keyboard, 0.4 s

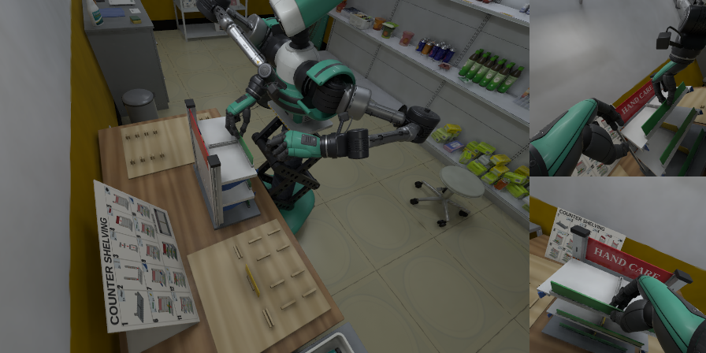R -42 556 678, 5 96 -28, -94 -6 -34, 0, tips 14 40 124, 24 53 125, 6 54 125, -10 43 56, -22 42 51. L 80 484 513, -49 85 21, 86 51 -5, 28, tips 15 -25 125, 24 -68 126, 6 -69 126, -10 -40 66, -21 -39 60. Base. Camera 1582, 7 75 66, 100 -9 0

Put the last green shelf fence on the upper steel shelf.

R> a1 f6 s2 i1 l2
